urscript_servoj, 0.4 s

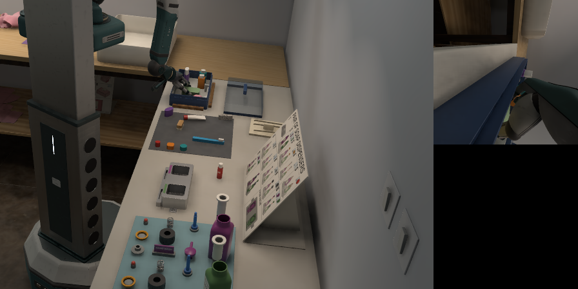R joints 14 85 107 -70 -65, 531 -143 34, 40 -66 -64, 85 53 -2, 32, tips 16 16 124, 14 79 125, 6 45 62. Torso joints 838. Base. Camera -1257 -1331 1026, 75 43 -51, 54 -84 10
servoj([0.2460, 1.4777, 1.8644, -1.2209, -1.1267])
rq_move(171)
set_thumb([0.016, 0.016, 0.124])
set_index([0.014, 0.079, 0.125])
set_middle([0.006, 0.045, 0.062])
set_torso([0.838])
set_base([0.000, 0.000, 0.0000])

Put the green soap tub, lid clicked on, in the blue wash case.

servoj([0.2452, 1.4763, 1.8654, -1.2176, -1.1267])
rq_move(152)
set_thumb([0.016, 0.010, 0.124])
set_index([0.014, 0.085, 0.125])
set_base([0.000, 0.000, -0.0001])
